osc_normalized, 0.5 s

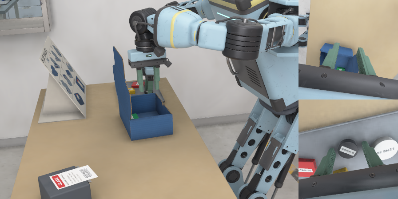R 386 -315 820, 8 -1 -100, 9 100 -1, 59. L 514 231 1038, -1 0 -100, 100 0 -1, 39. Base. Camera 809 1463 1487, -22 -91 -36, -97 25 -5

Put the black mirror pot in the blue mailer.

[0.000, 0.000, -0.002, 0.000, 0.000, 0.000, 0.26, 0.000, 0.000, 0.000, 0.000, 0.000, 0.000, 0.29, 0.000, 0.000, 0.000]
